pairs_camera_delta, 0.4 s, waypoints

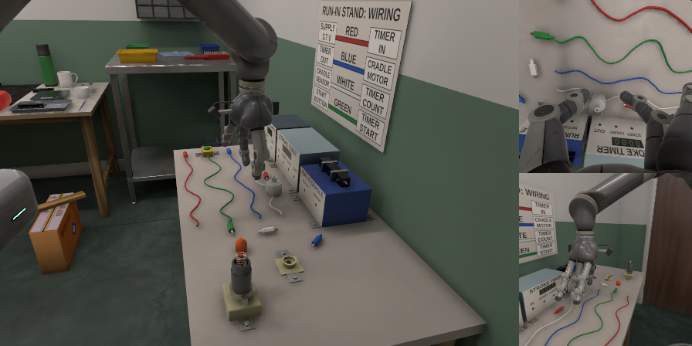R -20 -23 857, -2 90 44, -36 -42 83, 52, tips 0 -39 176, 30 125 157, 0 37 178, -30 125 157. Camera 1221, 2 -90 -44

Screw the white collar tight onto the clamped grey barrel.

position x=+50 y=+11 z=+10 rotation rx=-0.1 ry=+2.4 rz=+1.3 thumb thumb_x=+0 thumb_y=+0 thumb_z=+0 index index_x=+0 index_y=+0 index_z=+0 middle middle_x=+0 middle_y=+0 middle_z=+0 ring ring_x=+0 ring_y=+0 ring_z=+0
